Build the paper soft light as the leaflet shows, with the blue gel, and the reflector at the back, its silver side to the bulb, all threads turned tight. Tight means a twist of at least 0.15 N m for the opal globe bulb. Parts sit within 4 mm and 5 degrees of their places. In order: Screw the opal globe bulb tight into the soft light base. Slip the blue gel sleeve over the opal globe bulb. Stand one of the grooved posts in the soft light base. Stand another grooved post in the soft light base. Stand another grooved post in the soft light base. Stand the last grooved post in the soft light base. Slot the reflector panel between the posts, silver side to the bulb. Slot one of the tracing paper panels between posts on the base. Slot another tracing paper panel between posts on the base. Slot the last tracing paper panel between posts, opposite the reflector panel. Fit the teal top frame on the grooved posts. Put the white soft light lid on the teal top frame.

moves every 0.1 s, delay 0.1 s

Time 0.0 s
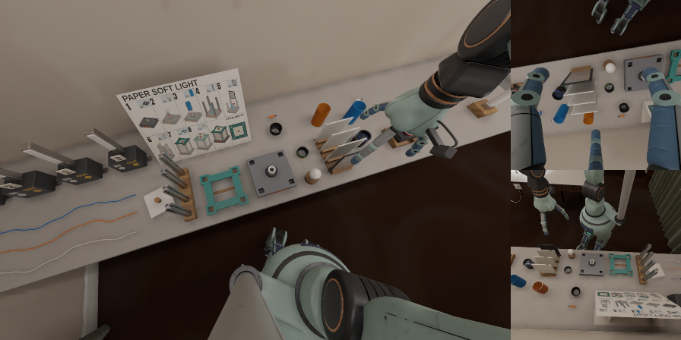C569 R575598303499600500407499538142t500418647i571541647m429541647e551505225

hold
B500500504
B501499513
B502498525
B504498538
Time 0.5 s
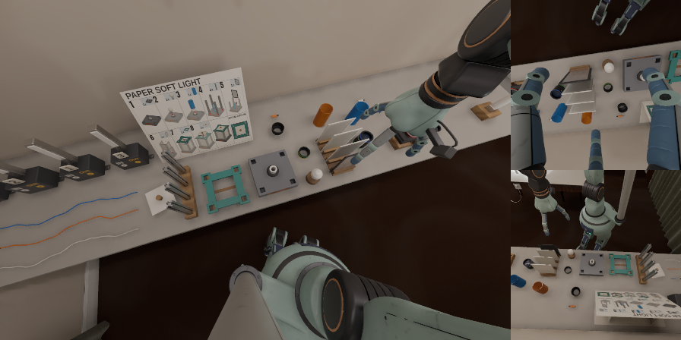C569 R575598303499600500407499538142t500418647i571541647m429541647e551505224

B505497549
B505497559
B505497566
B506496572
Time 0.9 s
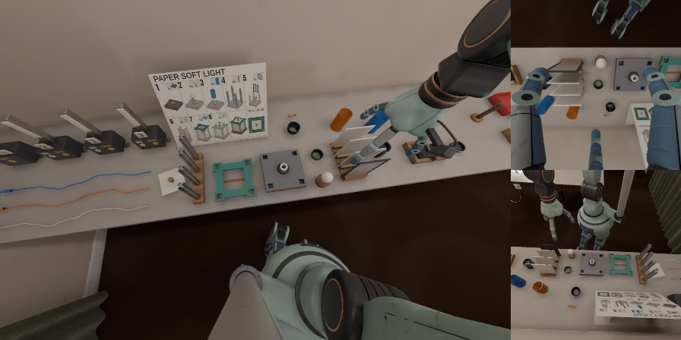C569 R575598303499600500407499538142t500418647i571541647m429541647e551505224

B507495575
B507496575
B507496575
B506496571
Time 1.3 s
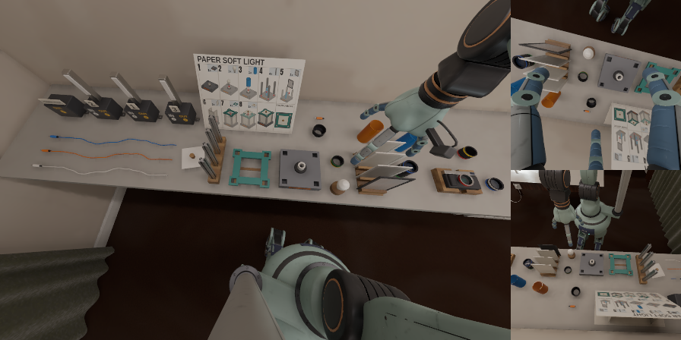C569 R575598303499600500407499538142t500418647i571541647m429541647e551505224

B506496566
B505497558
B504498549
B503498537
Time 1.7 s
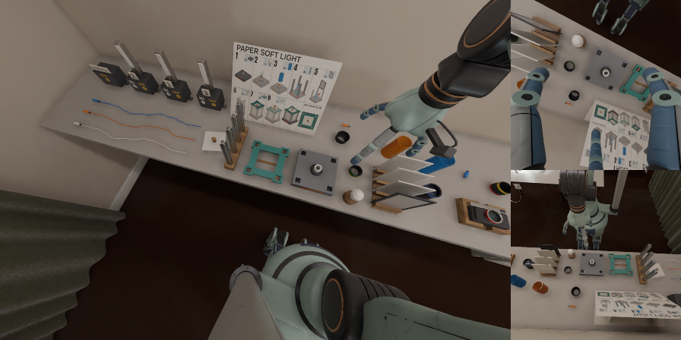C569 R575598303499600500407499538142t500418647i571541647m429541647e551505224

B502498526
B501499513
hold
hold
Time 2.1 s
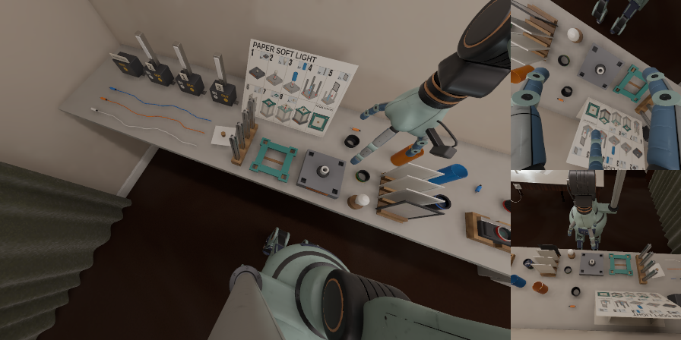C569 R575598303499600500407499538142t500418647i571541647m429541647e551505225

hold
hold
R505508496500498500500t500507500i494497500m506497500
R509517491500496500500t500512500i490494500m510494500
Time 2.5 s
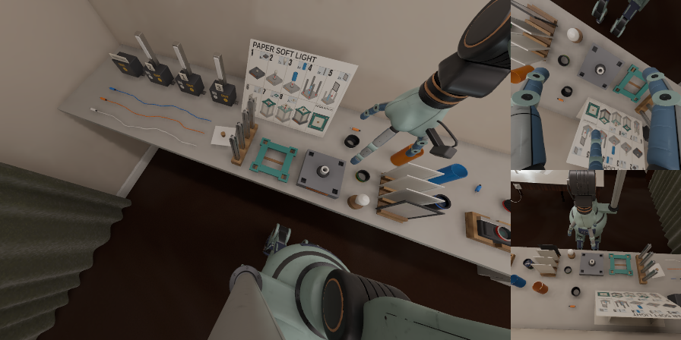C569 R575598303499600500407499537142t500418647i571541647m429541647e551505225

R515529486500493500500t500511500i490494500m510494500
R520538481500489500500t500509499i491495499m509495499
R523543478500483500500t500506500i491495500m509495500
R524543479500479499500t500505500i490495500m510495500
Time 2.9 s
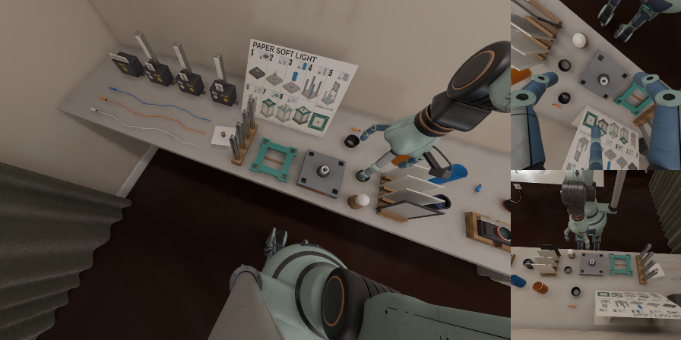C569 R582612296499600500403499524118t500432647i558533647m442533647e552505226

R524543479500477499500t500505500i490494500m510494500
R523543478500476499500t500507500i490494500m510494500
R522543479500478499500t500508500i490494500m510494500
R522544480500481499500t500508500i490494500m510494500
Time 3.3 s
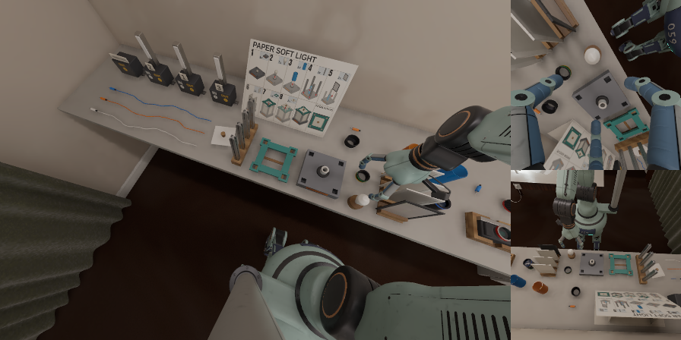C569 R593631287499600500400499490096t500440647i546527647m454527647e556507234

R518544484500485499500t500508500i492495500m509495500
R513541489500489499500t500508500i496498500m504497500
R507530494500494499500t500509500i497498500m503498500
R502518498t500510500
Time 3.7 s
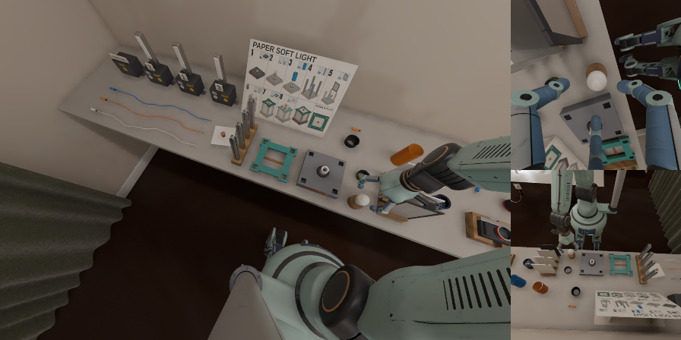C569 R600650280499600500405499470076t500450647i538522647m462522647e567512245

R500509499t500507499i488493498m511494498
R500504500t500504500i499500500m501500500
R500501500500500500500
hold
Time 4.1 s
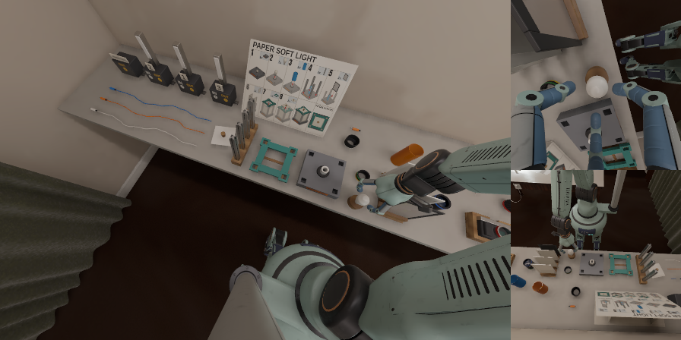C569 R600653280500600500405500470061t500458646i531518646m468518646e571514249

hold
hold
R500506499t500505500i496497500m504497500
R499512499
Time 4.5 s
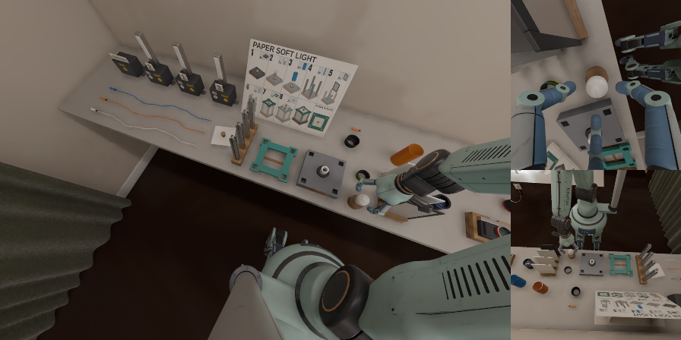C569 R600654280500600500405500470067t500458647i536521647m464521647e571514249

R499516499t500505500i496497500m505497500
R500517499t500505500i495497500m505497500
R500515499t500505500i495497500m505497500
R500511500t500505500i495497500m505497500
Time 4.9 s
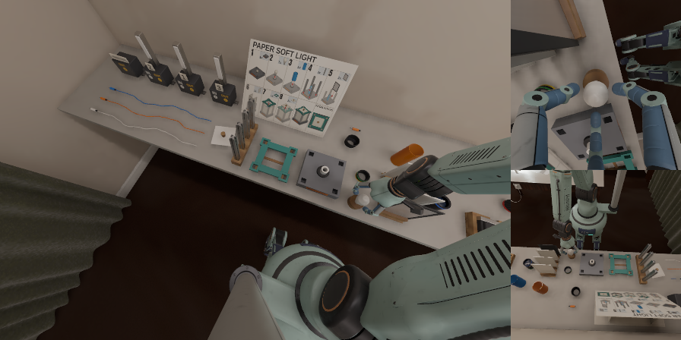C569 R600661279500600500405500470054t500465647i531517647m470517647e574517253

R500506500t500505500i495497500m505497500
Rt500505500i495497500m505497500
Rt500505500i495497500m505497500
Rt500505500i495497500m505497500
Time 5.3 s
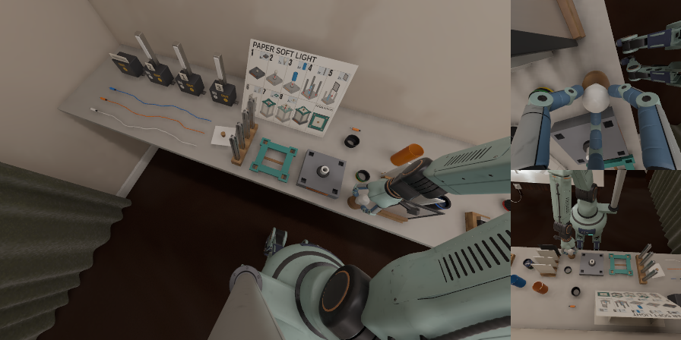C569 R600663279500600500405500470041t500471647i525514647m476514647e576519256

Rt500505500i495497500m505497500
Rt500503499i495497498m505497498
Rt500508497i489494495m511494495
Rt500513494i483490491m517490491
R500499500t500514494i483491491m517491491
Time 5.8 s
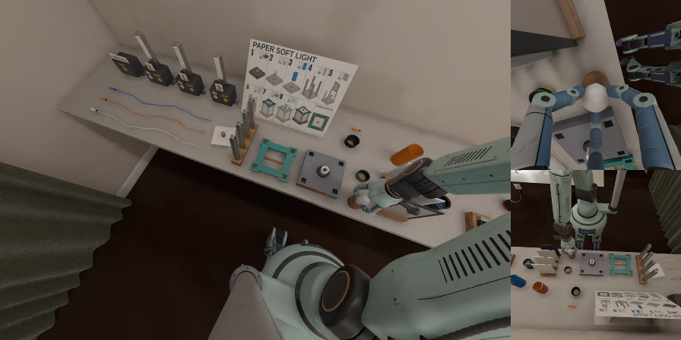C569 R600663279500600500405500470036t500473647i523513647m478512647e576519255

R500491500
R500483500
R499475500500499500500t500512495m516491492
R497469502500498500500
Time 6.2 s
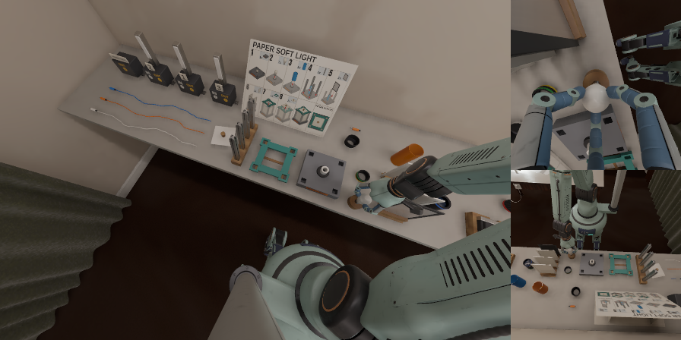C569 R600659279500600500405500470035t500474646i522513646m478512646e574517253

R489468511500494500500
R479472521500490500500
R472478529499485500500
R468482533500482500500
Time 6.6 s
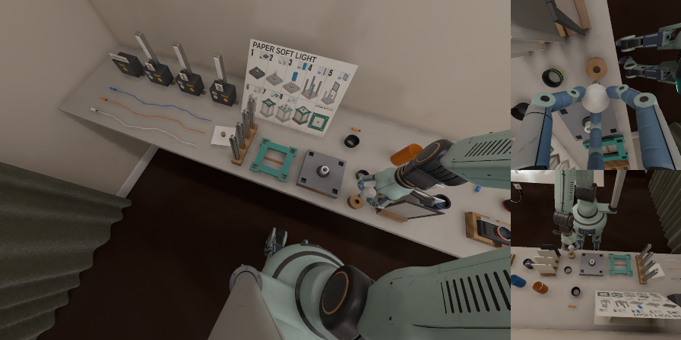C569 R596647283500600500407500463035t500474646i522513646m478512646e564511245

R466487535500479501500
R465492535500478501500
R465497536500479501500
R467500533501482501500
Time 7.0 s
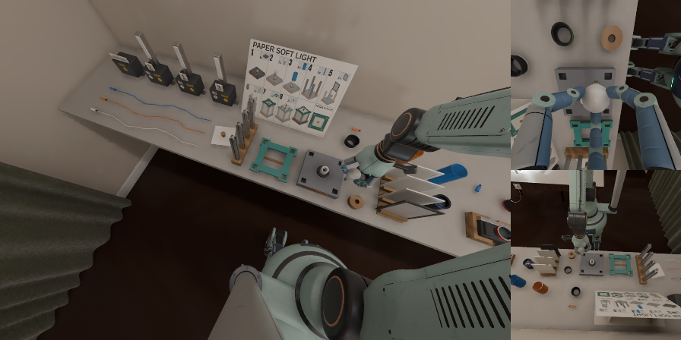C569 R580640299501600499424500435035t500474646i522513646m478512646e559511246

R475506525501487501500
R484511516501492501500
R493512508500496501500
R498509503
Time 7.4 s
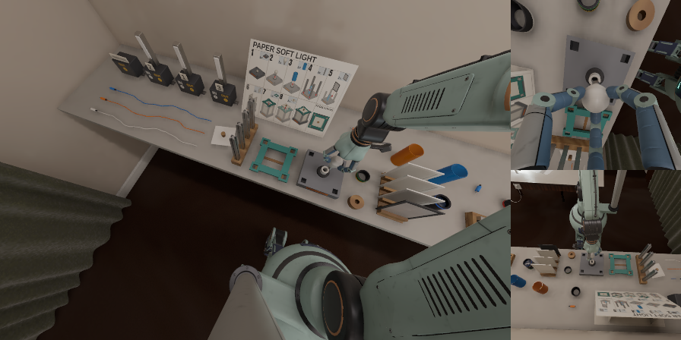C569 R569642310500600500439500421035t500474646i522513646m478512646e558514253

R500506500501500500500
R500505499
R500503500
R501502500
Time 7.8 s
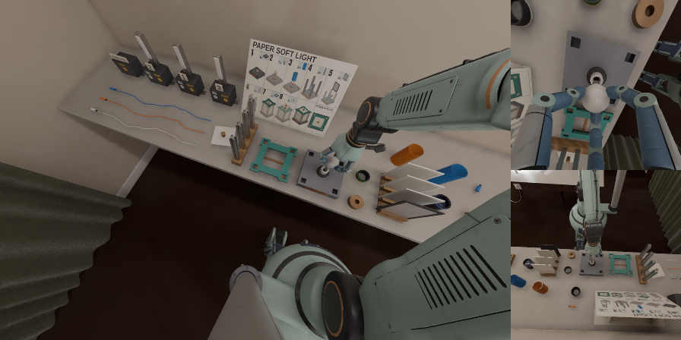C569 R568645311500600500439500420035t500474646i522513646m478512646e558515256

R501501500
hold
hold
R499500500
R499501500
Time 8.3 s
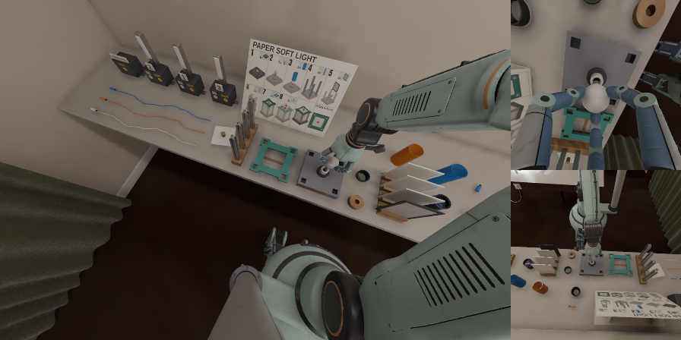C569 R569646311500600500439500420035t500474646i522513646m478512646e558515256

R499502499
R499503499
R500504499
R500504500
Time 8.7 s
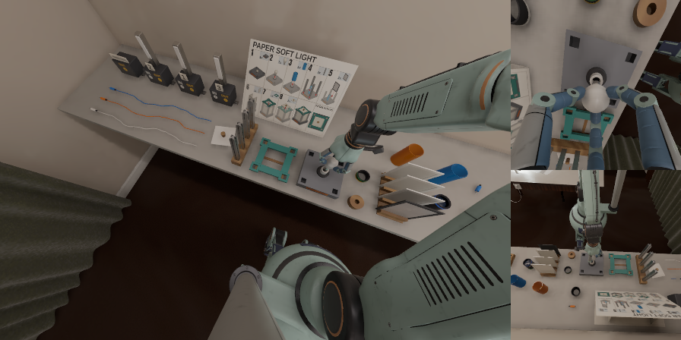C569 R568647310500600500439500420035t500474646i522513646m478512646e558515257

R500504500i484490493m517492492
R500505500
R500505500
R500505500
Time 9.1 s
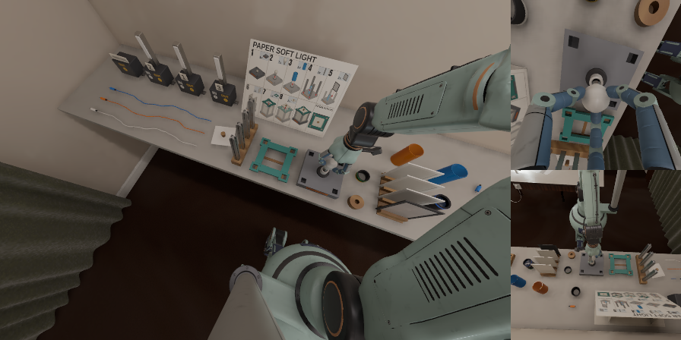C569 R568649310500600500439500420035t500474646i523512646m479513646e558516258

R500505500
R500505500
R500504500
hold
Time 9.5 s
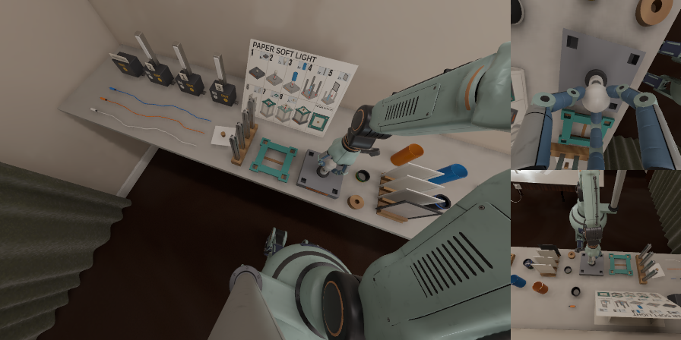C569 R568651310500600500439500420035t500474646i523512647m479513646e559517260

R500500500
hold
hold
Ri482491492m515491493
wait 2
R499500500500512500500
R499500501500533500500
R500501501500547500500
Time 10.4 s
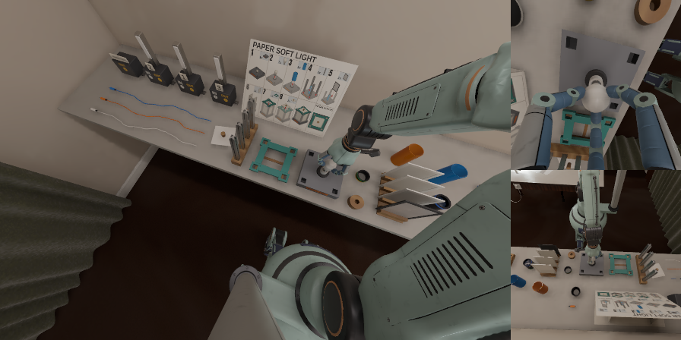C569 R568651310500600500434500425035t500474646i523512647m479512646e559517260

R500501501500552501500
R499500501500553501500
R500500500500553500500
R500500500500553500500
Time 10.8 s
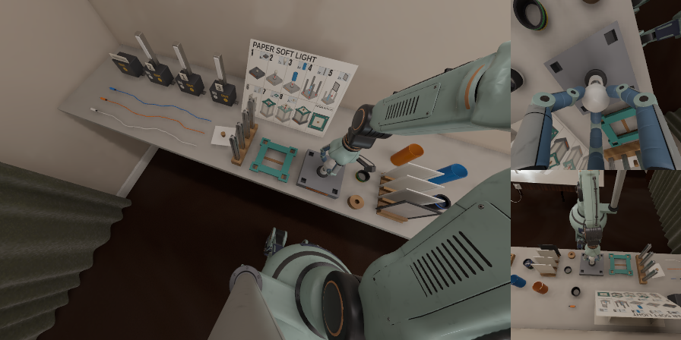C569 R568651310499600500401499490035t500474646i523512647m479512646e559517260

R500500501501553500500
R500501501501553500500
R500501500500552500500
R500501500500553500500t500513495i482493492
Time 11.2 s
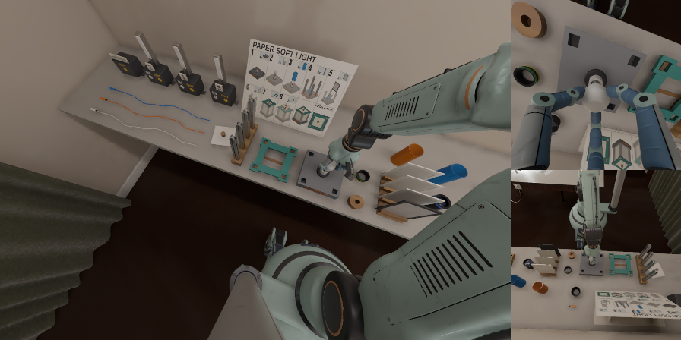C569 R569651311500600500417500556035t500474646i523512647m479512646e559517260

R500501501501553500500
R500500500501553501500
R500500500501552501500
R500501501500553500500
